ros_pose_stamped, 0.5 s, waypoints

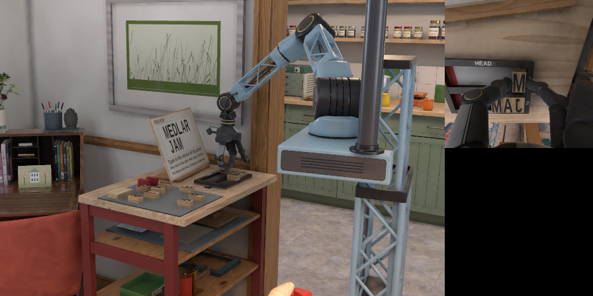R 601 -493 44, 4 -3 -100, -19 -98 2, 25, tips 0 -25 176, 30 117 164, 0 23 178, -30 115 165. Base. Camera -229 1670 616, 36 -91 -21, -93 -37 1
pose: {position: {x: 0.6009, y: -0.4926, z: 0.0438}, orientation: {x: 0.995, y: -0.095, z: 0.019, w: 0.012}}
gripper: {position: 0.0251}
thumb: {thumb_x: 0.0000, thumb_y: -0.0252, thumb_z: 0.1760}
index: {index_x: 0.0303, index_y: 0.1167, index_z: 0.1639}
middle: {middle_x: 0.0000, middle_y: 0.0232, middle_z: 0.1779}
ring: {ring_x: -0.0303, ring_y: 0.1154, ring_z: 0.1649}
base: {forward: 0.0000, left: 0.0000, turn_left: 0.000}

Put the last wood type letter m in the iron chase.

pose: {position: {x: 0.6017, y: -0.4960, z: 0.0379}, orientation: {x: 0.995, y: -0.095, z: 0.001, w: 0.009}}
gripper: {position: 0.0214}
thumb: {thumb_x: 0.0000, thumb_y: -0.0237, thumb_z: 0.1756}
index: {index_x: 0.0303, index_y: 0.1195, index_z: 0.1615}
middle: {middle_x: 0.0000, middle_y: 0.0201, middle_z: 0.1779}
ring: {ring_x: -0.0303, ring_y: 0.1192, ring_z: 0.1617}
